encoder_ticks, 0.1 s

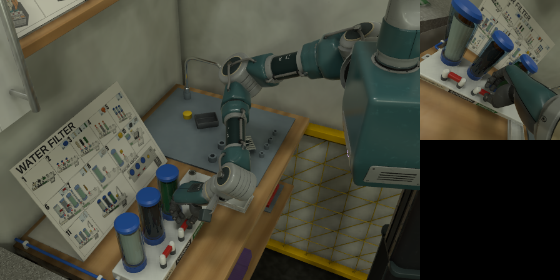R joints 60 27 -105 114 14 -98 118, 450 -21 83, 13 -3 -99, 92 -36 13, 11, tips 14 35 124, 23 61 125, 5 61 125, -10 43 56, -22 42 51. Torso joints 852. Base. Camera 282 708 962, 10 -76 -64, -99 -12 -2
2736,2351,859,3343,2202,937,3393,11,14,35,124,23,61,125,5,61,125,-10,43,56,-22,42,51,852,0,0,2048

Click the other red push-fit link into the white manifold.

2770,2361,889,3397,2246,893,3374,24,14,26,124,23,69,125,5,69,125,-10,41,59,-22,42,53,852,0,0,2048
